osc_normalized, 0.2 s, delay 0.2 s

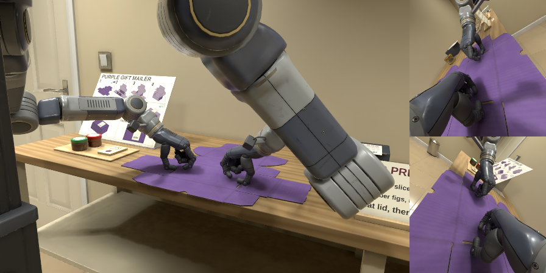R 511 -87 1, 6 16 -98, 33 93 17, 9, tips 17 30 106, 18 65 107, 6 43 74, -10 40 66, -22 39 59. L 510 90 1, 6 -16 -98, -34 92 -17, 9, tips 16 -30 106, 18 -65 108, 6 -43 74, -10 -40 66, -21 -39 60. Base. Camera -258 -387 329, 86 45 -23, 46 -89 2

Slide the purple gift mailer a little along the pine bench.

[-0.002, -0.001, -0.004, 0.000, 0.000, 0.000, 0.74, 0.002, -0.008, -0.002, 0.000, 0.000, 0.000, 0.000, 0.000, 0.000, 0.000, 0.000, 0.000, 0.000, 0.000, 0.000, 0.002, 0.000, -0.001, 0.000, 0.000, 0.000, 0.73, 0.000, 0.000, 0.000, 0.000, 0.000, 0.000, 0.000, 0.000, 0.000, 0.000, 0.000, 0.000, 0.000, 0.000, 0.000, 0.000, 0.000, 0.000]
